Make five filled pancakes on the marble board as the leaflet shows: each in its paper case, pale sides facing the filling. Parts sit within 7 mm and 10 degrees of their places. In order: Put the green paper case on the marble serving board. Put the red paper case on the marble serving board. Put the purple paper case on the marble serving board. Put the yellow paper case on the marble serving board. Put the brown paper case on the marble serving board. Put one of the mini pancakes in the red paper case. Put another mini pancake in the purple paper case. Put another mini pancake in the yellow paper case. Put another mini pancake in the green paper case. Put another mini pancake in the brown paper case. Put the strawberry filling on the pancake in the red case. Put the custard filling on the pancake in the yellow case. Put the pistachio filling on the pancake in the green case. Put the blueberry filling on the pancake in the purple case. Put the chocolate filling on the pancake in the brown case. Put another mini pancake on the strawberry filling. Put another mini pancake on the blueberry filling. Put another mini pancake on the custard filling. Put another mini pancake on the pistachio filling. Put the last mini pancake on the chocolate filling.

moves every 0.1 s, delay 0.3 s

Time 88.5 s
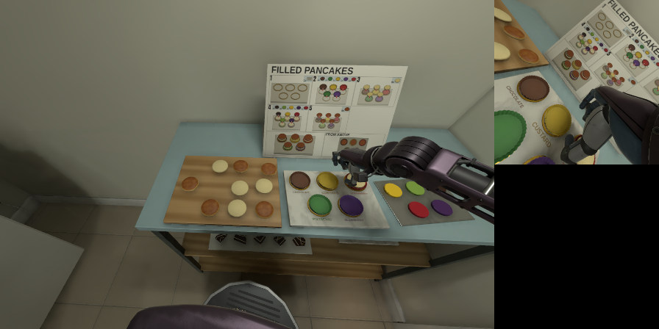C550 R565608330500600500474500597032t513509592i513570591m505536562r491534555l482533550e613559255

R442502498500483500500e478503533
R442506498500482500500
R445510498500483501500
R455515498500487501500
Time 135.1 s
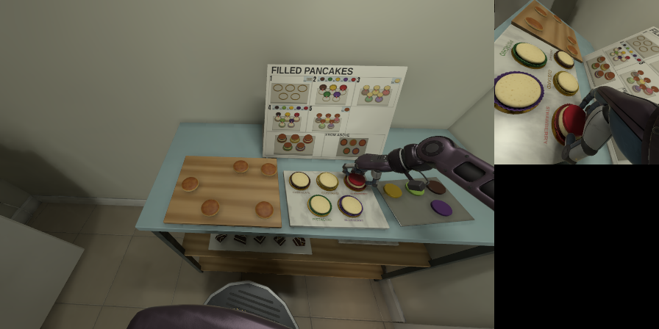C550 R587620333499600500419499558032t512509592i513570592m505538553r491536547l482535543e611564257

R499499500m500499506r500499504l500499505
R499498500m500500505
Rm500500504r500500502
R499497499l501500501
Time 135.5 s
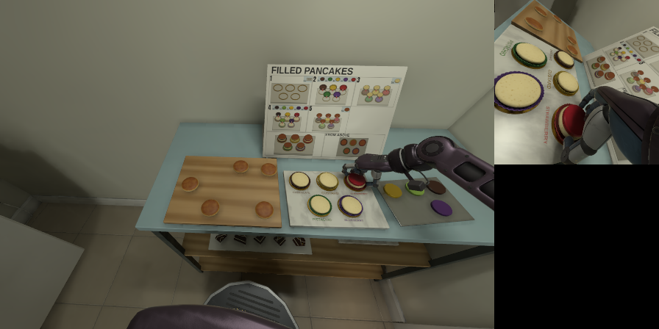C550 R587620333499600500419499558035t512507593i513572594m505536557r491535550l481534545e611564257

R499495499r500500502l501500501
R499491499r500500502
R503487498l500500501
R510484497500501500500e503491496
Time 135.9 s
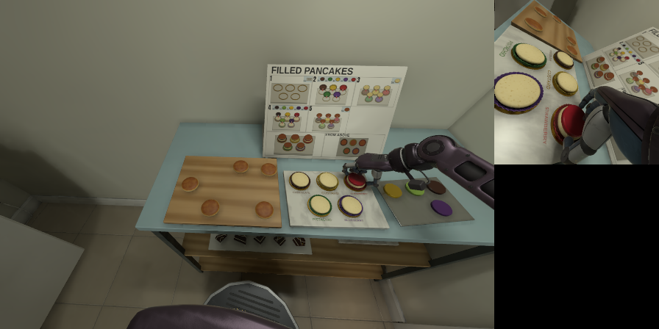C550 R587619334499600500419499558035t512507593i513572594m505536562r491534553l482534548e611564257

R522484494500502500500r500500501e504491492
R535488491500503500500e505493490
R544496489500504500500
R546505489500504500500r500499501
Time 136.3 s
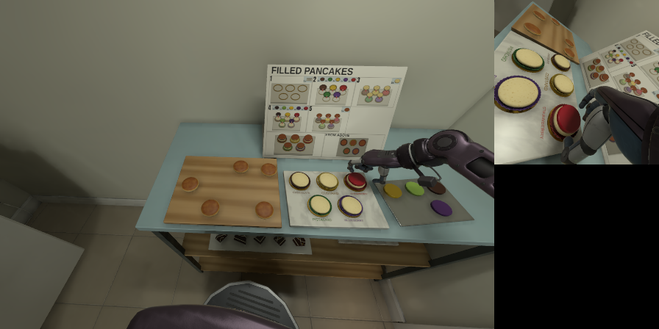C550 R590614333499600500419499559035t512507593i513572594m505536562r491534554l482534549e612562256

R539513490
R528518492500502499500
R516518495
R508515497
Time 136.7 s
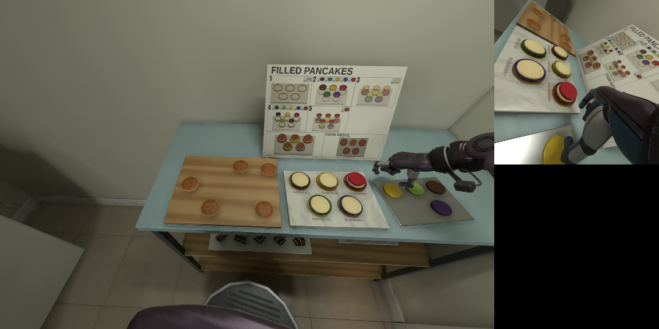C550 R608614329499600500422499563035t512507593i513572594m505536562r491534555l482534549e613561253

R503510499
R500506500
R499503500
hold
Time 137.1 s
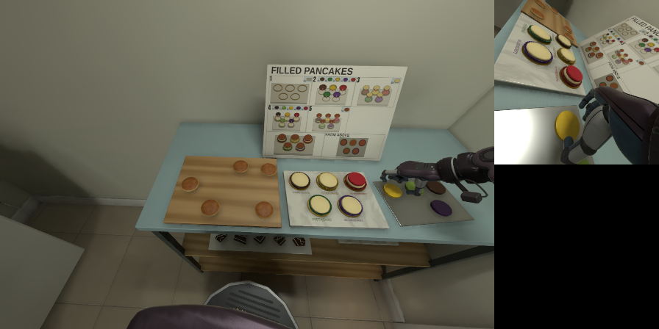C550 R614621327499600500423499564035t512507593i513572594m505536562r491533556l482534549e613564253

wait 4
R499498499
hold
hold
R498499500
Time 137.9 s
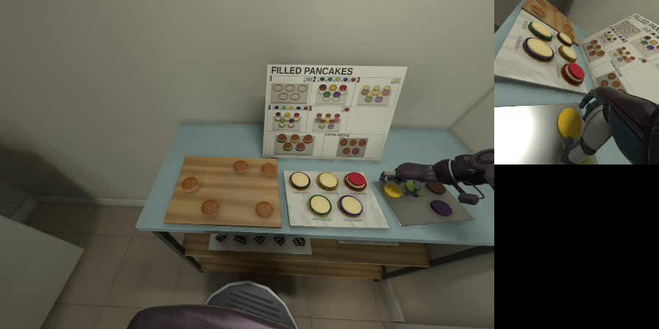C550 R615622327500600500423500564035t512507593i513572594m505536562r491533556l482534549e612565254

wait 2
R499503499t501502499i500498500l501499501
R499507499t500505499i500495500m500500499r500500499l501499500
R499509500t500502499i500498500m500500501
R499509500t500504499i500496499m500500499l500500499
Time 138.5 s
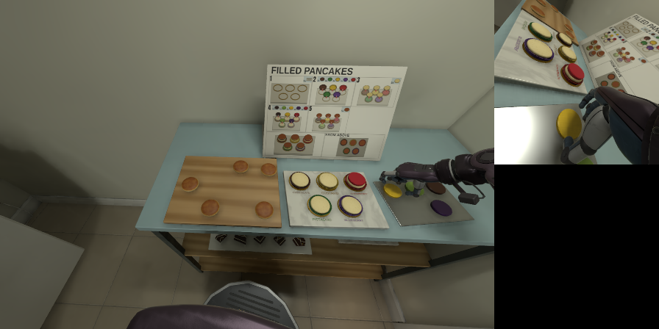C550 R614622327500600500423500564035t512507593i513572594m505536562r491533556l482533549e612565254

R499507499t501506499i501494499m500500497r500500497l500500498
R499504499i501495499m500500497
Rt501506499i501494499m500500497l501500498
Ri500495499m500500497r500500498l501501498
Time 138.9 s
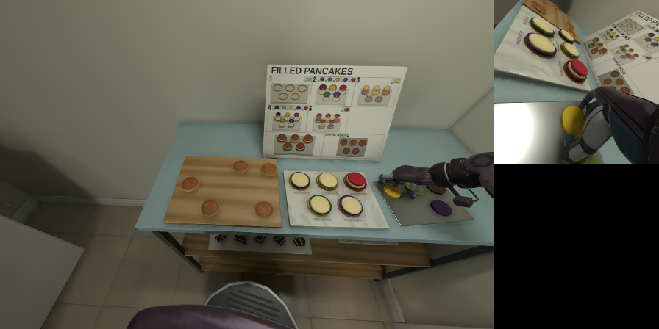C550 R615626327500600500423500564030t513510592i513569594m505536562r491533555l482533549e612567254

Rt500504499i500496499r500500498
Rt500502500i500498500m500500497r500500498l500500498
Rt500501500i500499500r500501498l500500498
Rt500503500i501497500m500501499l500501499
R499500500t500506500i501494499m500501499l500501499
Rm500501498r500501498l500501499
Rt500508499i501492497
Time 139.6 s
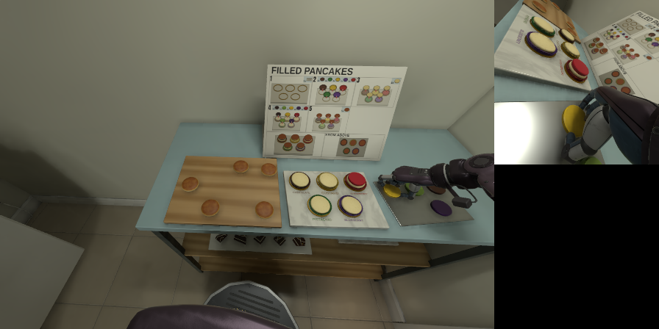C550 R615626327499600500423499564029t513511591i513568593m505537555r492534550l482533545e612567254

Rl500501499
Ri501491497r500501499
R499499499t501509498l500500499
R499498499
R499496500
R499493500
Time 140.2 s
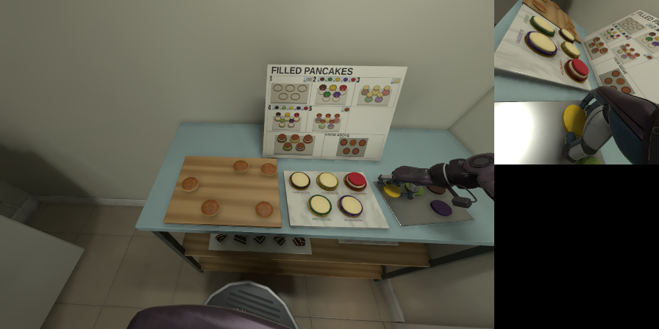C550 R615626327500600500423500564028t513512591i513567591m505538553r492535548l482535543e612567254

R499491500
R499490499
R499492499
hold
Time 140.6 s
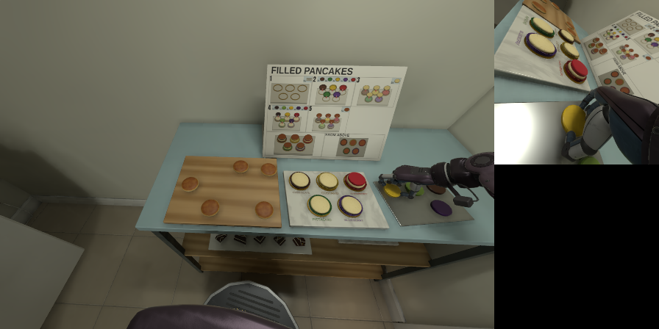C550 R614625327500600500423500564027t513513591i513567591m505538553r492536547l482535543e612566254

hold
hold
R496492500e501494498
R491485501e503489498
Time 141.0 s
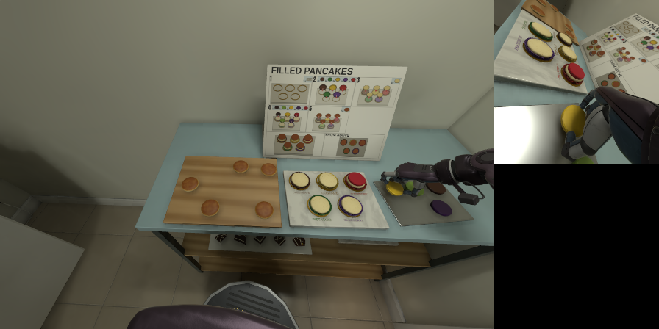C550 R615622327500600500423500564027t513513591i513567591m505538553r492536547l482535543e612565253

R481480502
R470480503
R459483505
R450489507
R447495507
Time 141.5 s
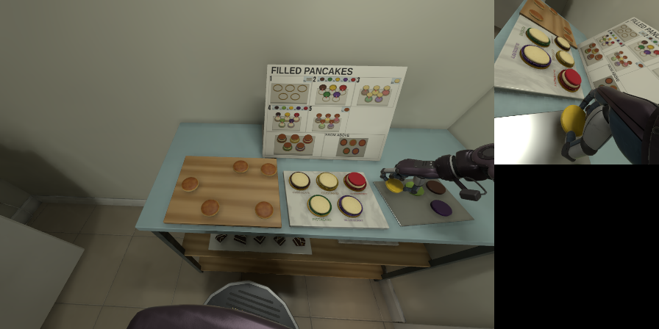C550 R611617328500600500423500564027t513513591i513567591m505538553r492536547l482535543e613562252

R446498507
R445500507e496497511
R447500507
R454503506
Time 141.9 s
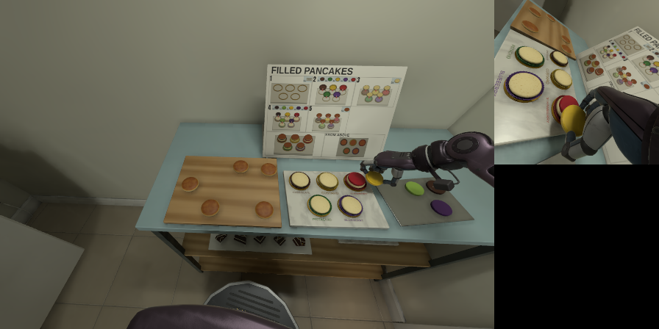C550 R593613330500600500423500564027t513513591i513567591m505538553r492536547l482535543e614560252

R464507505
R476511503
R486513501
R493511500
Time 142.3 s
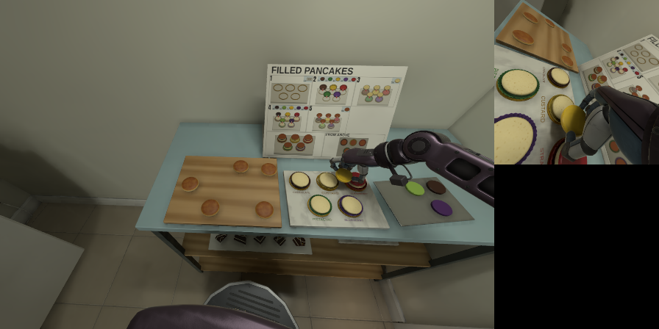C550 R572613333500600500423500564027t513513591i513567591m505538553r492536547l482535543e612559258

R497508500
R499505500
R499503499t499508497i501492499m500500499r500501499
R499502499
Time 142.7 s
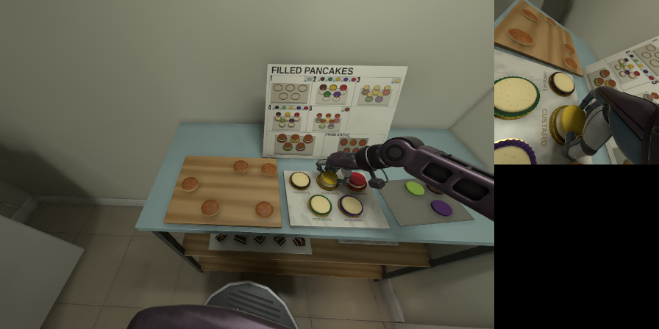C550 R565618334500600500423500564027t513513591i513567591m505538553r492536547l482535543e610561261

hold
hold
hold
Rt500505498i501493499
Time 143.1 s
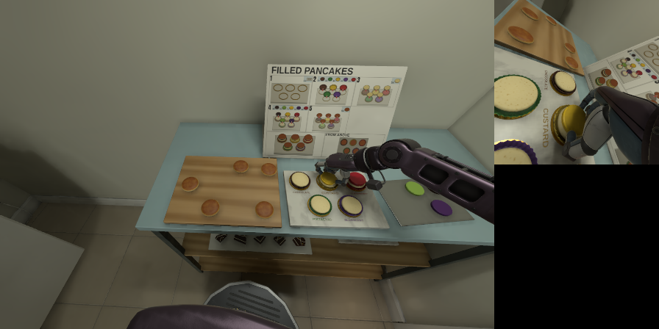C550 R565619334500600500423500564026t513514591i513568592m505538553r492536547l482535543e610562261

Rt500502500i500498500
Rt500499500i500501500
Rt499497501i500503502
Rt501495502i500504503
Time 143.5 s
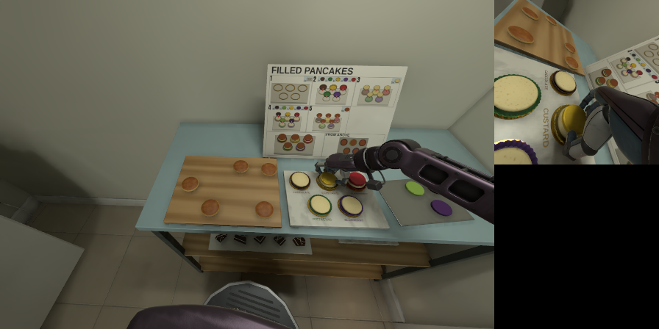C550 R565619334500600500423500564026t512514590i513568592m505538552r492536547l482535543e610562261

Ri500503503
Rt500497502i500501501m500500501
Rt500498502i500499500m500499504r500499501l500500501
Ri500499499m500498506r500498505l501498505
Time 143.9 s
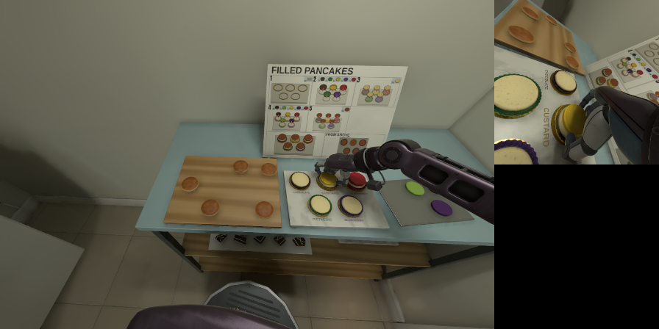C550 R565620334500600500423500564032t512510592i513573594m505538552r492536547l482535543e609562261

Rt500499500m500499506r500499504l500499503
R499498500t500499500m500500505r500499506l501498503
R499497500m500501504l501499502
R499496499r500499503l501499502
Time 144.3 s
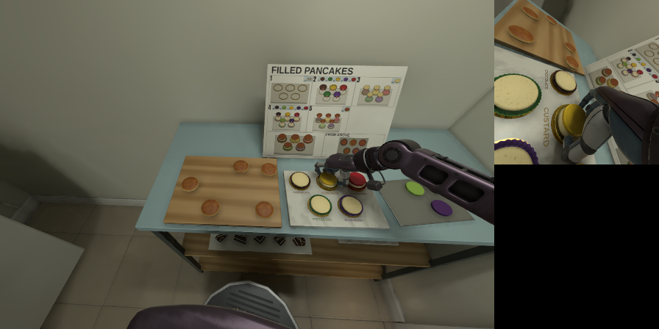C550 R565620334500600500423500564034t513508594i513572594m505536557r492535550l482534545e609562261

R499493499
R501489499500501500500r500500501l500500501
R508485499500504500500l500500501
R519483498500507500500l500500501
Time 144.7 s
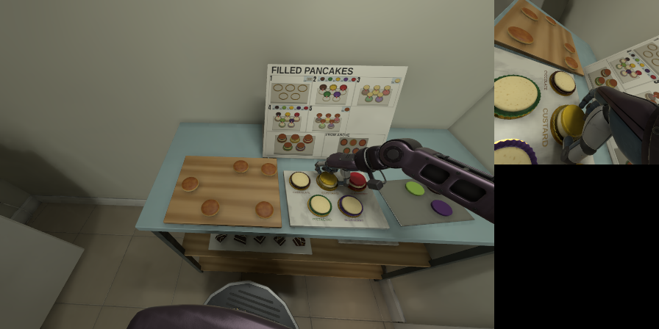C550 R565619334500600500423500564035t513507594i513572594m505537562r492534554l483532548e610562261

R535486497500512500500e509490482
R547492495500517500500l500500501e510491478
R553496495500519500500
R553499495500519500500l500501501
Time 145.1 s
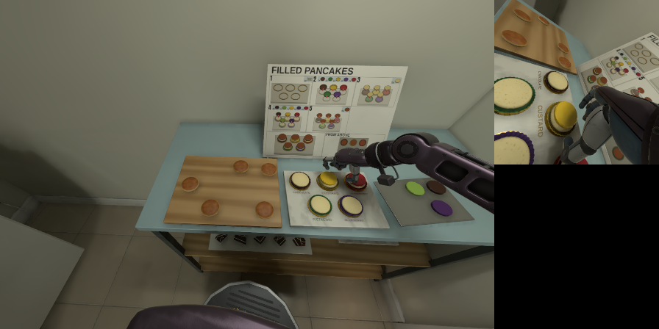C550 R571613334499600500428499569035t513507594i513572594m505537562r492534555l482532549e611560258

R553500495500520499500
R553500495500520499500
R553499495500519500500
R553500496500519500500
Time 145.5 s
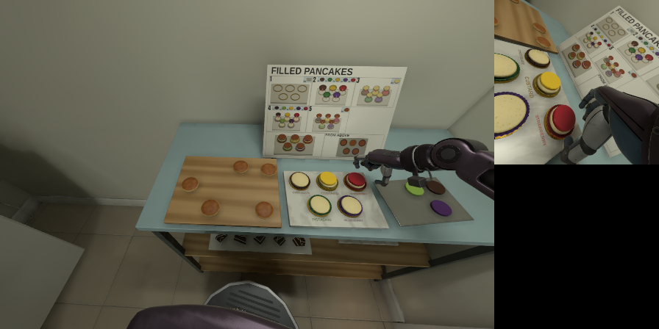C550 R593612332499600500449499586035t513507594i513572594m505537562r492534555l482533550e615558249

R552505496500519499500e501500493
R550510496500519499500e500501497
R542515496500515499500e499503500
R530518497500511499500
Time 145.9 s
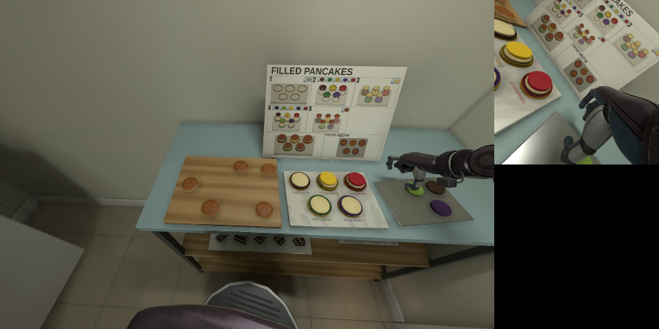C550 R615612330499600500475499597035t513507594i513572594m505537562r492534555l482533550e616558244

R518517499500507499500
R508514499
R502508499
R500504500
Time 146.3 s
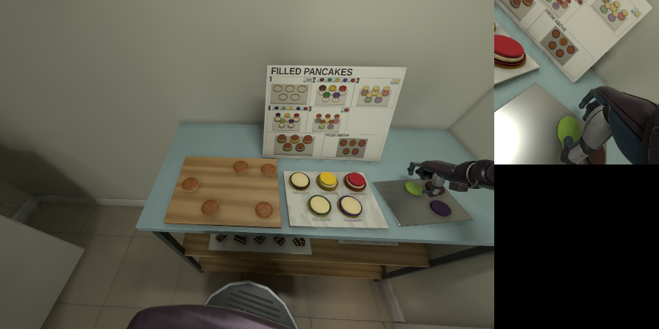C550 R631619329499600500494500600035t513507594i513572594m505537562r492534555l482533550e616559244

R499501500
R498500500500501500500
hold
hold
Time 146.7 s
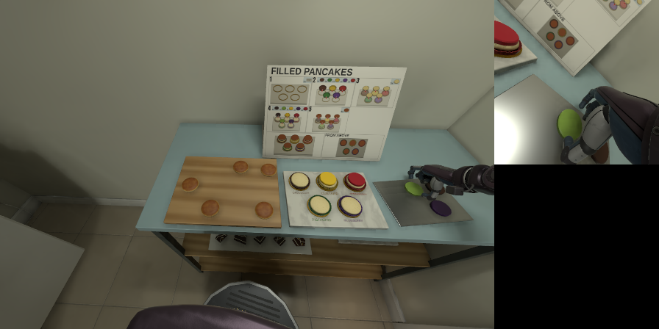C550 R633622329500600500496500600035t513507594i513572594m505537562r492534555l482533550e616561245

hold
R499503499t500501500i500499500
R500506499t500503501i500495500l500500499
R499509500t500501499i500498498l500499500
R499509500t500501500i500499500
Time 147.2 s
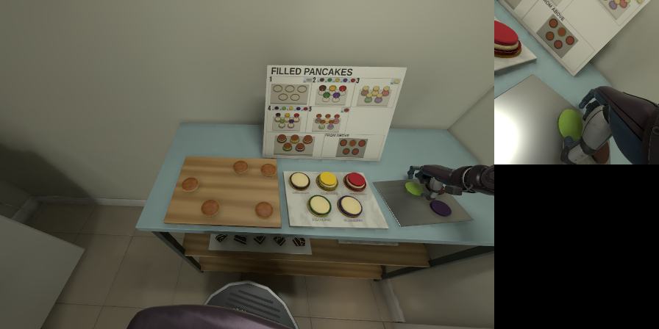C550 R633623329499600500496500600035t513507594i513572594m505537562r492534555l482533550e616561245

R499507500t500504500i500497500m500500499r500500499l500500499
R499503499t500500498i500501499m500500501r500500501l500501500
R499503499t500500499i500501500
R499503500t500503499i500499500m500499500r499500500
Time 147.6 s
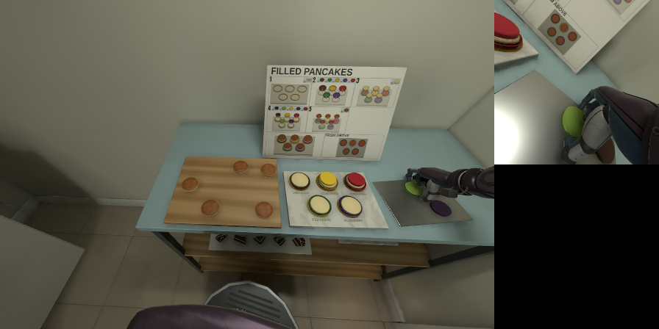C550 R633626329499600500496500600032t513508593i513570593m505537562r492534555l482532550e615563246

Rt500506500i500495500m500500497r500500497l500500498
Rt500505500i500496500l501500498
Rm500500497
Rt501506499i501494499m500500497r500500498l501500498
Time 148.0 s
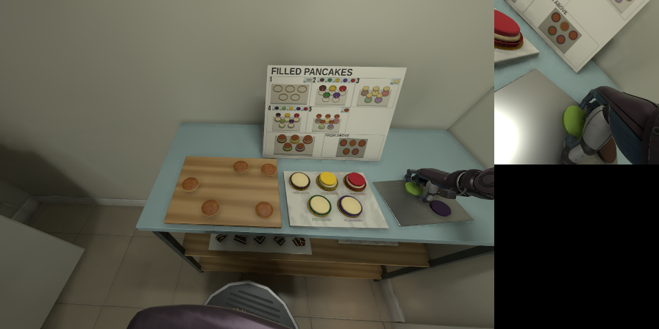C550 R633627329500600500497500600032t513509592i513569593m505537562r492534556l482533550e615563246

R499501499t501507499i501493499r500500498
R499500499m500500497r500500498l500500498
R499500499t501507498i501492497r500500498l500500498
Rt500508498m500500498r500500498
Rt501509498i502490497m500500498r500500498l500500498
hold
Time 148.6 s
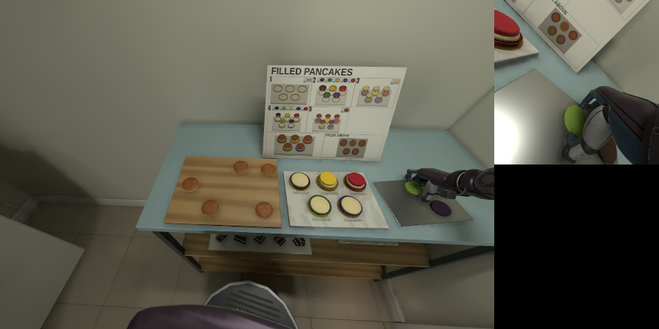C550 R633627329499600500496500600028t513511591i513568592m505537557r492534551l483533546e615563246

R499497500
R499495500i501491498m500501499r499501499l500501499
R499492500
R498491499
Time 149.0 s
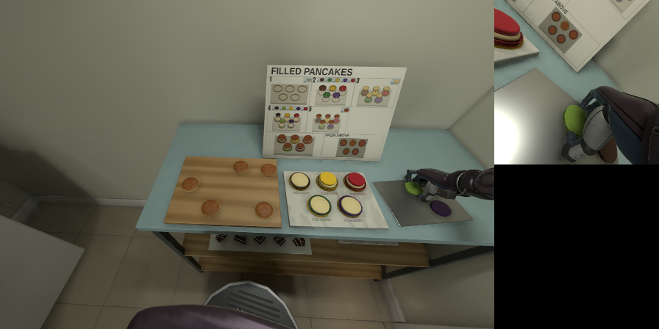C550 R633627329500600500496500600027t513513591i513567591m505537554r492534549l482533544e615563246

R498490499
R499492499m500500499r500501499l500501499
hold
hold
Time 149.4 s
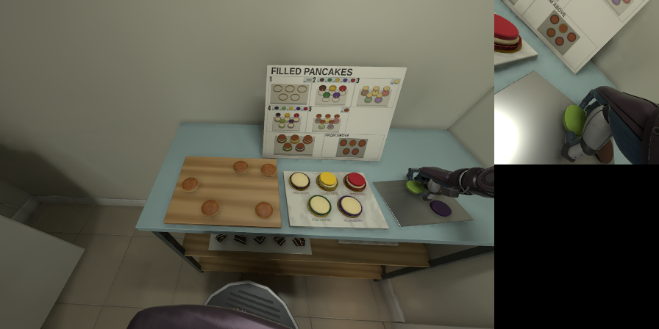C550 R633624329499600500497500600027t513513591i513567591m505538553r491535548l482534543e615562245

hold
R496493500500499500500
R492486499500498500500
R482480496500495500500
R471479494500492500500
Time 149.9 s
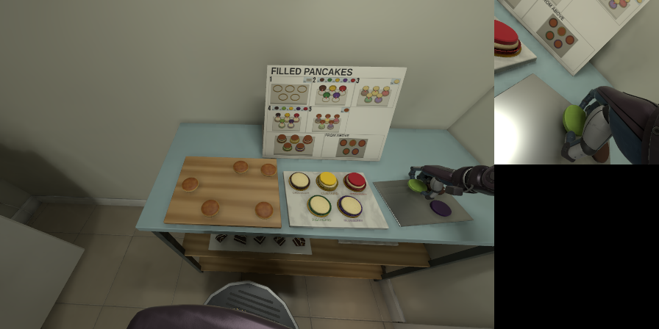C550 R633623329500600500497500600027t513513591i513567591m505538552r491535547l482535543e616562245

R460483492500489500500
R452489490500487500500e503493486
R449495489500486500500e502495489
R448497490500486500500e501497494
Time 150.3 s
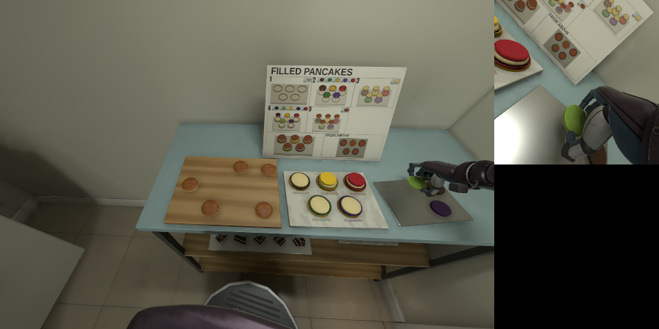C550 R626616328500600500490500599027t513513591i513567591m505538552r491535547l482535543e617559241

R447499490500486501500e501497496
R447500490500485501500
R447500489500485501500
R447499490499485500500
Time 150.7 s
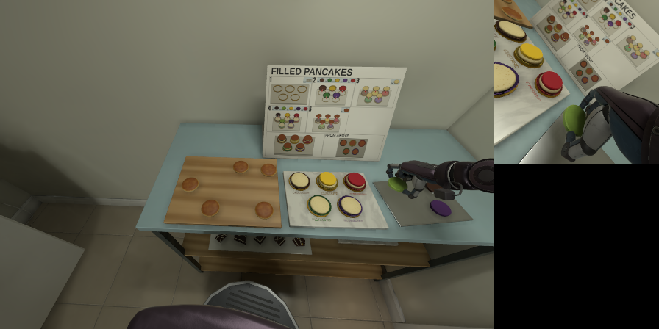C550 R607613324500600501471500596027t513513591i513567591m505538552r491535547l482535543e618557237

R447500490499486500500
R447500490500486501500
R447501489500486501500
R449501490500486500500
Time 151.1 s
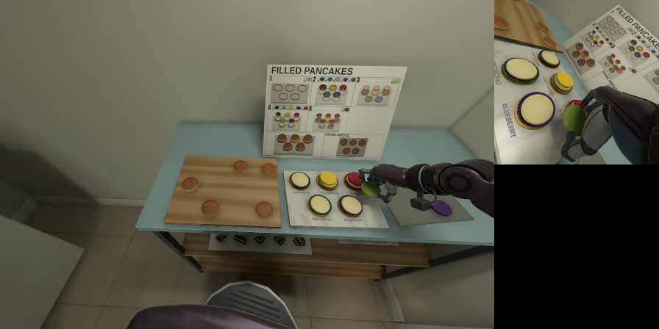C550 R585613319500600500452500588027t513513591i513567591m505538552r491535547l482535543e618556238

R456504491500488500500
R465508493500490501500t499508498r500501500
R476511495500493501500
R486513497500496500500
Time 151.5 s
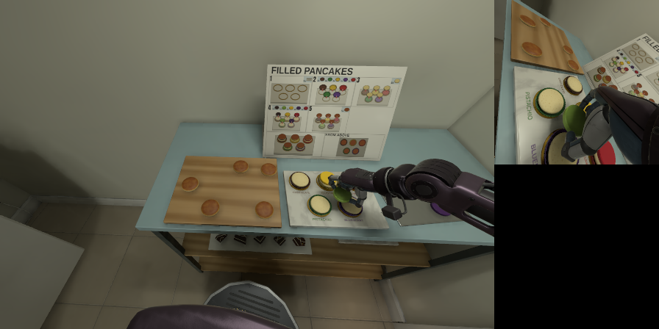C550 R564613315500600500436500577027t513513591i513567591m505538552r491535547l482535543e616557244

R494511499e498502505
R498508500
R499505500
R499503500
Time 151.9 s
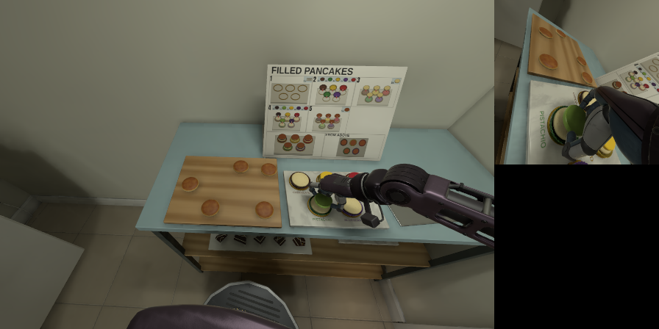C550 R554617313500600500428500569027t513513591i513567591m505538552r492536547l482535543e615560249

hold
hold
hold
Rt500504499i500495499
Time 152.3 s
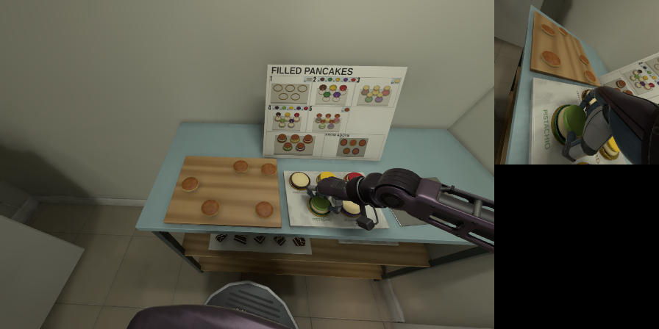C550 R553620313500600500428500569027t512513591i513567591m505538552r492536547l482535543e614561250

Rt501500500i500499500
Rt499498500i500502500
Rt500495502i500504503
Rt499496502
Rt500497502
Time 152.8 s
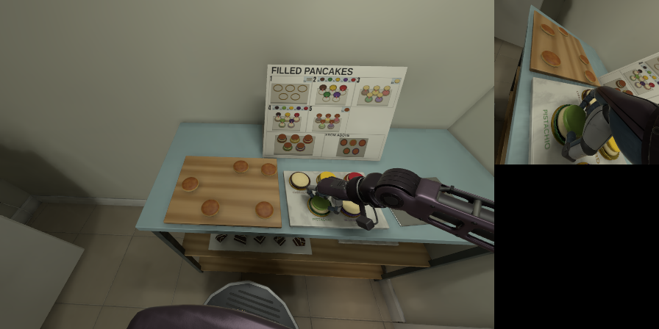C550 R553620313500600500428500569028t513512591i513569592m505538552r492536547l482535543e614561250

Rt500498501m500499504r500498502l500499503
Rm500500505r500499503
R499499499m500500506r500498506l501498505
Rm500500505l500500503
R499498500m500500504r500500503l500500502
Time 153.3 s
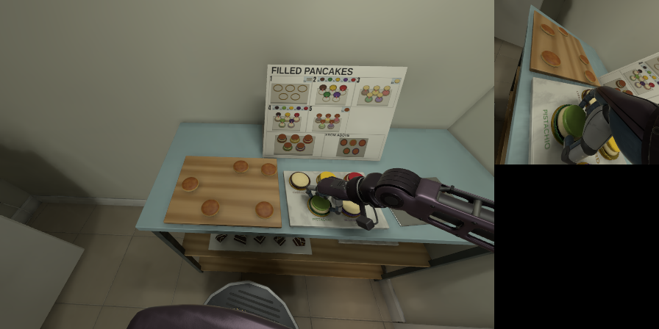C550 R554620313500600500428500569035t512508593i513572595m505537553r492536548l482535543e614561250

R499498500m500499503r500500502l500500501
R499495500r500500502l500500501
R499491500m500500501l500500501
R504487500500501500500l500500501
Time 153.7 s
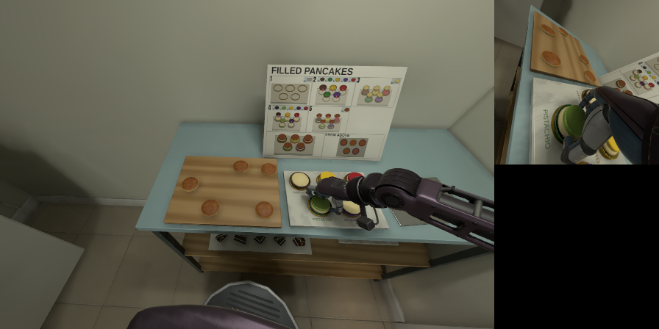C550 R554620313500600500428500569035t512507593i513572595m505537560r492534553l482534548e615561250

R513484499500502500500
R526485499500504500500l501499501
R541489499500506500500
R550494499500508500500
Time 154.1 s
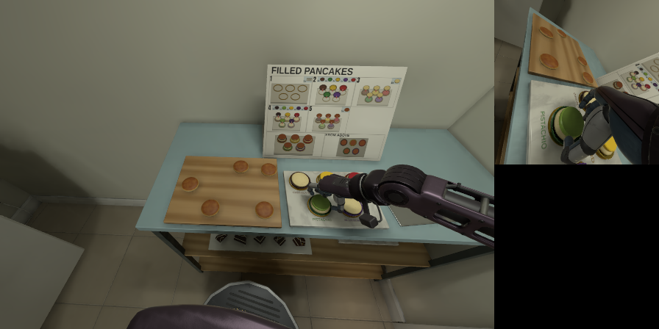C550 R554616313500600500428499570035t512507593i513572595m505537562r492534555l481534549e615559249

R553498499500509500500
R554500500500509500500
R553500500499508499500
R553500499499508499500
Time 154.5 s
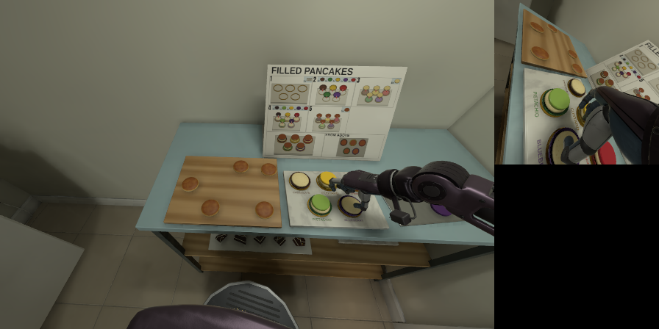C550 R570612313499600501434499575035t512507593i513572595m505537562r492534555l482533550e617557239

R553500499500509500500
R554500499500509500500e501496491
R553499500500509499500
R553499500500509499500
